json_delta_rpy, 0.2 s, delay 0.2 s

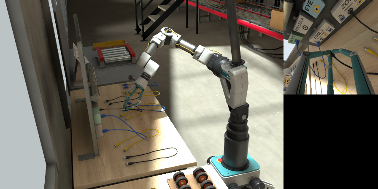R 738 -41 145, 69 34 -64, -57 -29 -77, 8, tips 0 -8 198, 11 4 199, -11 4 199. Base. Camera 963 1562 986, -18 -88 -43, -97 23 -7

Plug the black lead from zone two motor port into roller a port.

{"arm": {"position": {"x": 32.9, "y": 18.7, "z": 19.8}, "rotation": {"roll": 0.3, "pitch": -0.3, "yaw": -8.3}, "grip": 0.00}}
